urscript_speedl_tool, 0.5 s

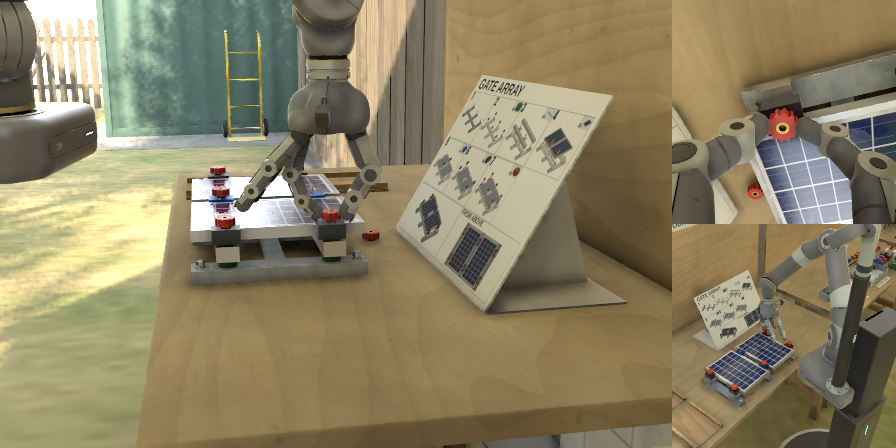R -10 247 1081, 0 100 0, -99 0 14, 22, tips 0 -25 176, 30 119 162, 0 20 178, -30 119 162. Base. Camera 348, 0 25 97, 100 1 0

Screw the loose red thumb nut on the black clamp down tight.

speedl(in_tool([-0.002, 0.000, 0.004, 0.00, 0.00, 0.86]), a=5)
rq_move(244)
set_thumb([0.000, 0.002, -0.001])
set_index([0.000, -0.025, 0.017])
set_middle([0.000, 0.000, 0.000])
set_ring([0.000, -0.025, 0.017])
set_base([0.000, 0.000, 0.000])
